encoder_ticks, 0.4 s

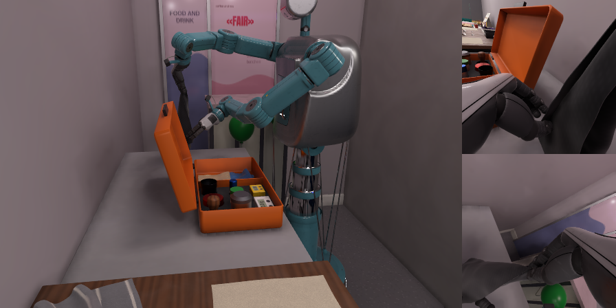R joints 108 -3 -104 51 82 -115 110, 541 -102 1138, -23 -9 -97, 37 -93 0, 0, tips 16 39 126, 21 51 126, 4 48 126. L joints 51 -12 -80 69 -14 -107 163, 519 -49 950, 75 -16 -64, -21 -98 0, 15, tips 15 -30 124, 21 -58 126, 4 -61 125. Torso joints 377. Base. Camera 543 1402 1340, -13 -94 -31, -99 14 0
3271,2012,860,2632,2981,735,3300,0,16,39,126,21,51,126,4,48,126,2628,1910,1135,2837,1887,828,3901,15,15,-30,124,21,-58,126,4,-61,125,377,0,0,2048

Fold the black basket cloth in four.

3271,2012,860,2632,2981,735,3300,0,17,54,121,20,42,123,5,43,124,2628,1897,1136,2822,1886,830,3902,0,15,-37,124,22,-47,124,4,-53,125,377,0,0,2048
